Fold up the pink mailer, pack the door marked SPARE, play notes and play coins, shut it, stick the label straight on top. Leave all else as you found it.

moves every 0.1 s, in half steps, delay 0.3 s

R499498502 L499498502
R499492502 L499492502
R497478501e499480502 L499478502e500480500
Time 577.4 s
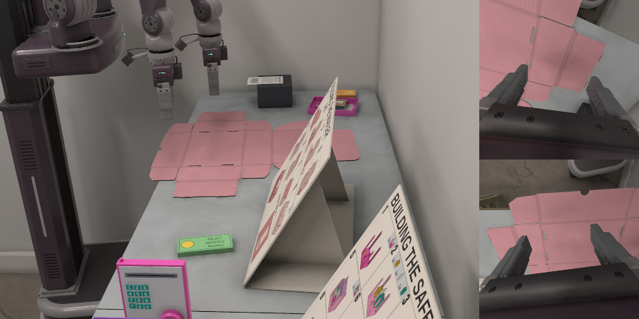C524 R445633620499600500493500600094e428508627 L472639681499600501493499600094e438525702

R496462502e500464500 L497462501e500464500
R498454503e500456500 L497454501e500456500
R499454502e500456500 L497454501e500458500
R499462502e506462499 L499462502e503462499
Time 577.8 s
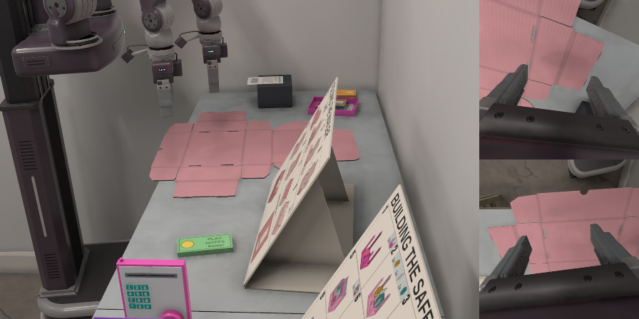C524 R445628620499600500493500600094e428503627 L472635681499600501493499600094e438520702

R497480501e507480497 L498480503e503478499
hold
hold
hold
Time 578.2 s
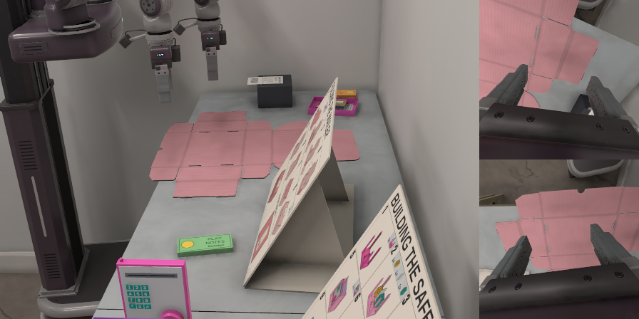C524 R445621620499600500493499600094e429496627 L472627681499600501493499600094e438513702

R498496503
hold
B499496498
B496485495
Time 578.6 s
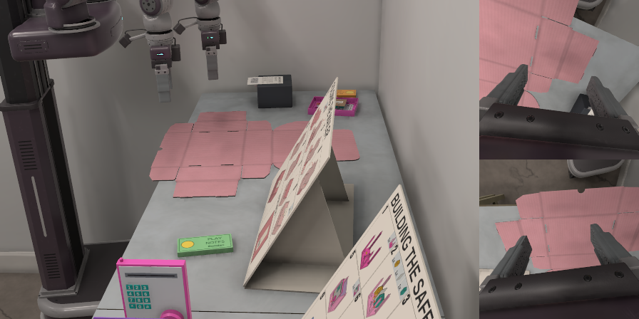C524 R445621620499600500493499600094e428496627 L472627681499600501493499600094e438513702

B493472491
B491460487
B488451483
B486445481
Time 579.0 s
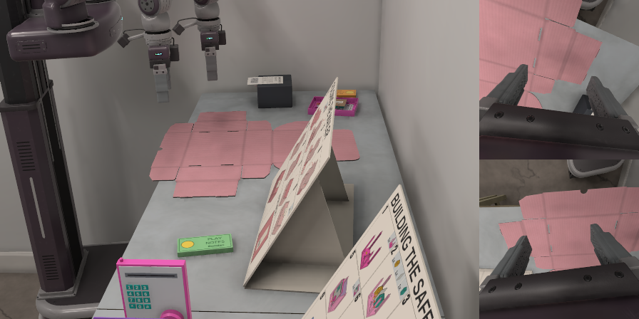C524 R443620614499600500495500600094e426496620 L471627675499600500495500600094e437513695

B485443481
B486443481
B487447482
B488454484
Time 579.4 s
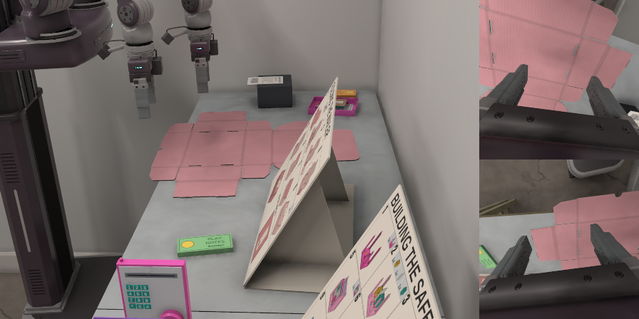C524 R434621586499600501500499600094e418496594 L465627645499600501500499600094e433513668

B491464488
B494476492
L500498507 B498489496
hold
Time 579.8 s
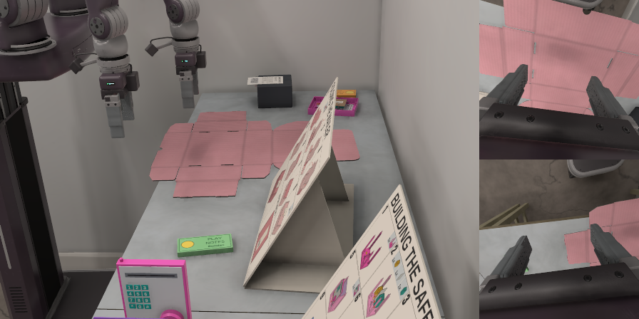C524 R425621562499600501505499600094e410496571 L459627620499600501505499600094e428513645

hold
hold
hold
hold
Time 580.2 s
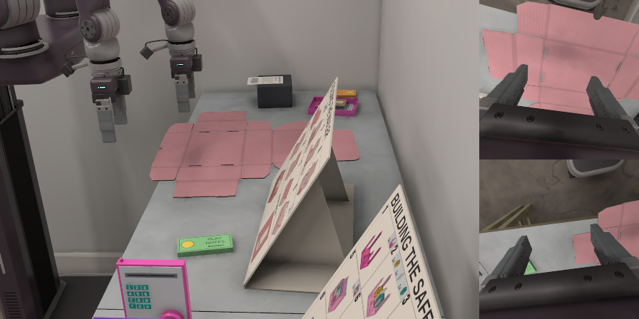C524 R425621560499600500506500600094e409496569 L459627618499600501505500600094e427513642

hold
hold
hold
R524522533500500500469 L512510539500500500477
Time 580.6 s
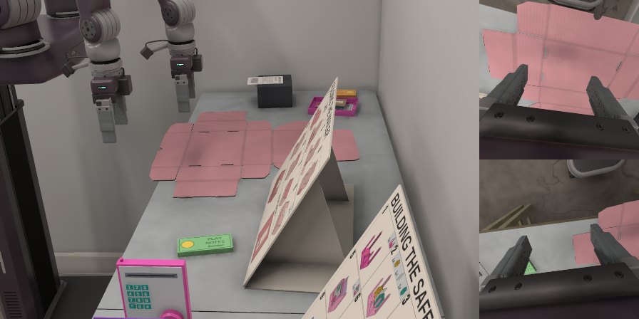C524 R424621559499600501506499600094e409496568 L459627617499600501506499600094e427513642

R550546562500500500460 L524522576500500500460
R562556577498500499460 L532528593498500499471
R561554578499500497460 L532528593498500499470
R559554577501500496460 L531526592
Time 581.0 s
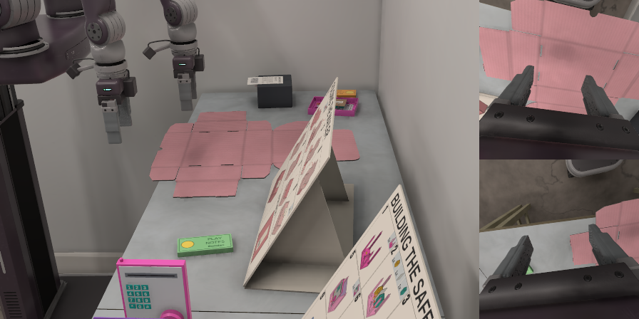C524 R430626565499600500506500600059e415501572 L461630624499600501506499600054e430514646

R553550573501498498480 L528526592501500498476
R531530547501498498500 L528526592
R511510519 L528524585
L515514553
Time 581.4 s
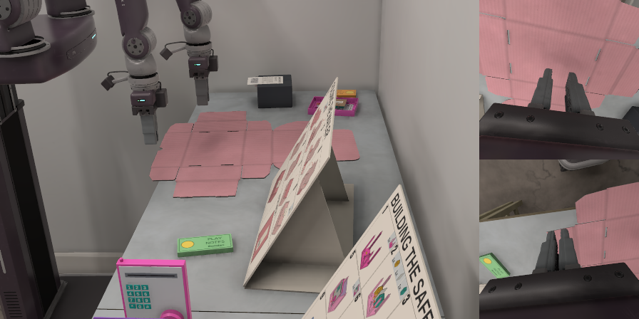C524 R442638581499600499505501600000e428512583 L468636644499600499506501600000e438517657

L504504519
hold
hold
hold
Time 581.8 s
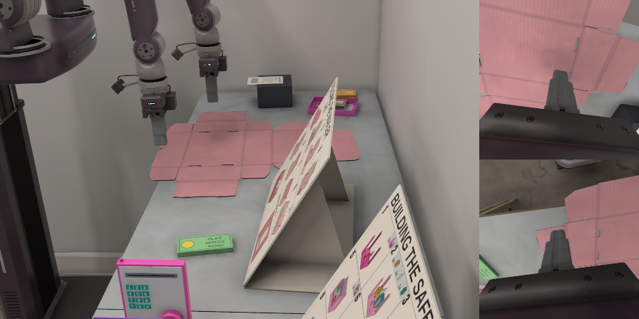C524 R444639583500600500505500600000e429513584 L472639656500600499506501600000e442520664

hold
L496498502
hold
R497496501
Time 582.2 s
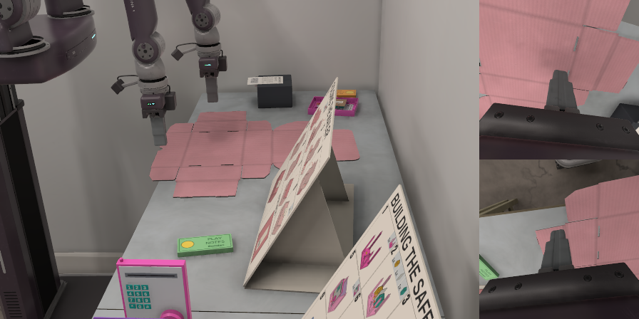C524 R444639583500600500505500600000e429513584 L472639656500600500506500600000e442520664

hold
hold
hold
R499524502 L503528507500500500540
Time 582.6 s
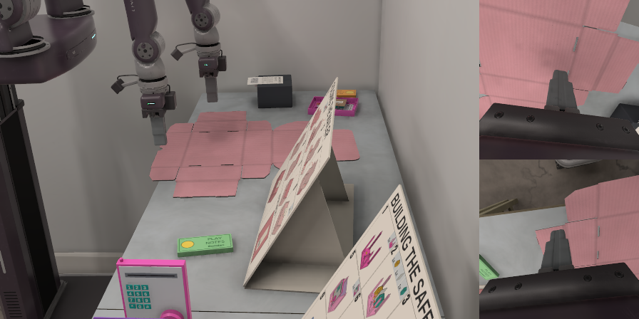C524 R444639583500600500505500600000e429513584 L472639656500600500506500600000e441519664

R501550503 L506558513500500500540
R503560502 L506572516500500500540
R502558501 L506570513499500497540
R499556502499502497500 L503568509499500497540
R498556503 L501562506501500498519
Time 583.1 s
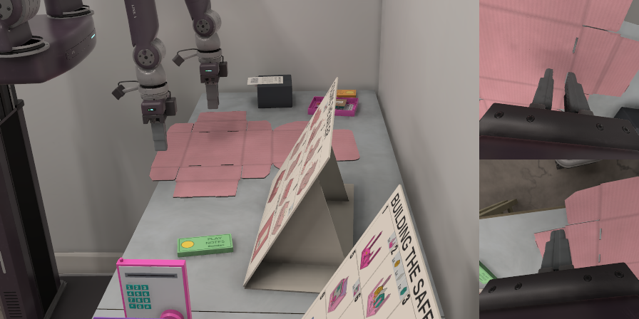C524 R444646584500600500505500600000e433521584 L473648657499600500506500600046e445528665

R499556502 L498544503
R501554503 L499526502
R499540504 L500516500
R498522506 L500510500
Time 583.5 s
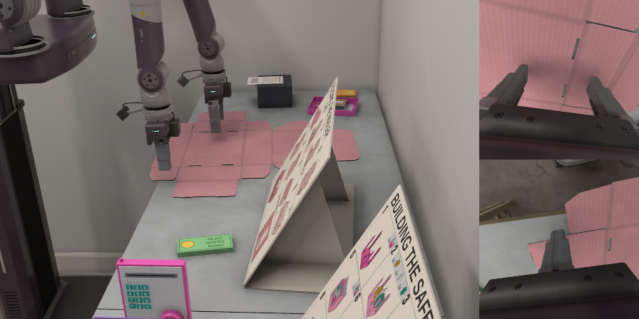C524 R444659584500600500506500600000e437534584 L474662659499600500506500600094e448540665

R498508506 L497510501
R497502501500500500510 L497496501
R499500502500500500505
hold
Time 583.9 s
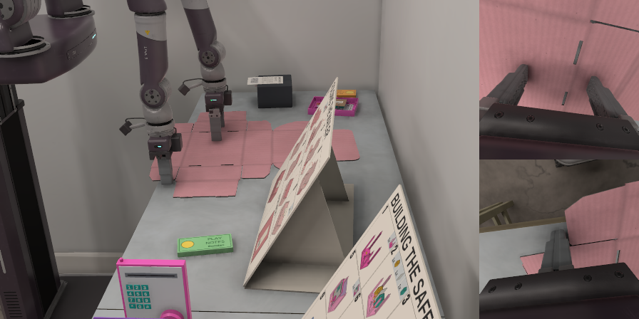C524 R445666584500600500506500600000e439539585 L474666659500600500506500600094e449543665

hold
hold
R499500502 L496502502
R499502504 L496506502
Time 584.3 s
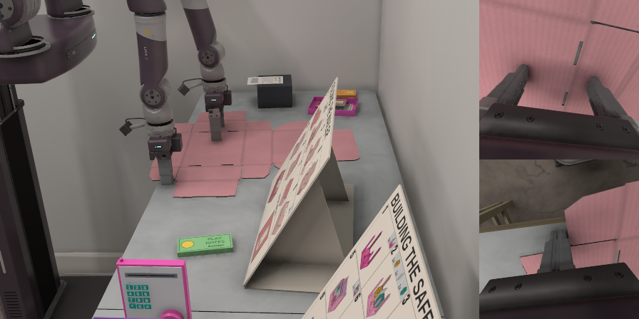C524 R445666585500600500506500600000e439539585 L474665659500600500506500600094e448543665

R500502507 L499506502
R500502507 L499508502
R500502507 L499510502
R500500507
